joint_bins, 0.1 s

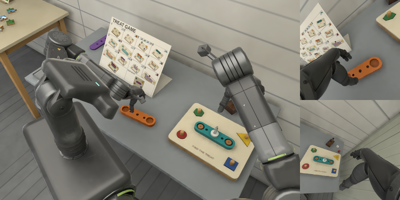R joints 115 34 -73 103 -99 101 -114, 456 -112 459, 0 0 -100, 100 0 0, 96, tips 15 -12 123, 21 106 124, 4 106 125, -13 107 122, -28 104 102. L joints 91 70 -118 136 31 -77 105, 364 295 99, 0 -1 -100, -91 -42 0, 67, tips 15 -6 124, 24 -88 126, 6 -88 126, -10 -40 66, -22 -39 60. Torso joints 328. Base. Camera -32 -346 1010, 39 52 -76, 81 -59 1

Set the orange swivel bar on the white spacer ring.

128 128 128 128 128 128 128 255 128 128 128 128 128 128 128 128 128 128 128 128 128 128 128 122 126 126 125 122 131 132 179 128 128 128 128 128 128 128 128 128 128 128 128 128 128 128 128 128 128 128
